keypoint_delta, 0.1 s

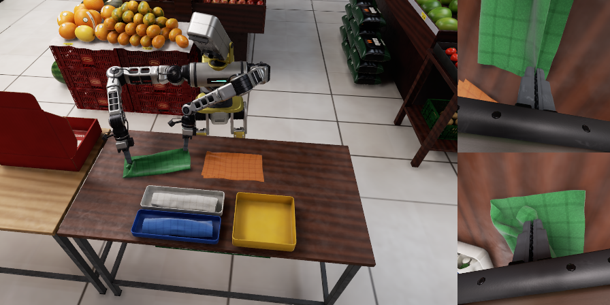R -490 1120 1020, 13 94 -32, -14 34 93, 2. L -220 1113 1101, -16 92 -36, -14 34 93, 2. Base. Camera 1159, 0 72 69, 100 0 0

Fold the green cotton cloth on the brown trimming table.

R500500500501498496499501504 L500500500501498496500501504 B500500500
